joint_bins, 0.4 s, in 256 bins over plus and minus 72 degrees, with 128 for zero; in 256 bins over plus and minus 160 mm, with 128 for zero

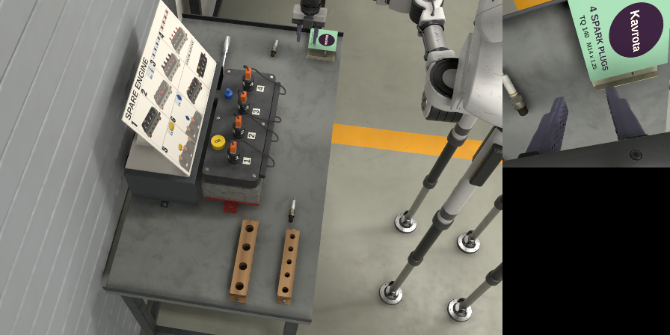R joints 79 88 -95 80 98 -87 84, 692 -340 73, -3 17 -99, -99 -11 1, 44. Torso joints 640. Base. Camera 463 1059 1681, 14 -46 -87, -96 -29 0

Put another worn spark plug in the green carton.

102 128 126 93 120 131 124 103 131 128 128 128
